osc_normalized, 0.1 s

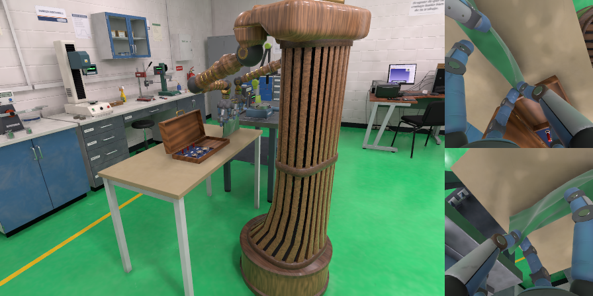R 787 -297 144, 6 1 -100, 82 57 6, 0, tips 0 -6 181, 115 0 177, 0 11 181, -116 0 177. L 689 -80 145, 6 2 -100, -82 -57 -6, 0, tips 0 8 181, 115 0 177, 0 -12 181, -115 0 177. Base. Camera -815 1125 641, 74 -57 -35, -62 -78 -4

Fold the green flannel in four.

[-0.089, -0.039, -0.048, 0.026, -0.060, 0.000, 1.00, 0.000, 0.000, 0.000, 0.000, 0.000, 0.000, 0.000, 0.000, 0.000, 0.000, 0.000, 0.000, -0.094, -0.038, -0.050, 0.023, -0.056, 0.001, 1.00, 0.000, -0.010, -0.006, 0.000, 0.000, 0.000, 0.000, 0.013, -0.012, 0.000, 0.000, 0.000, 0.000, 0.000, 0.000]
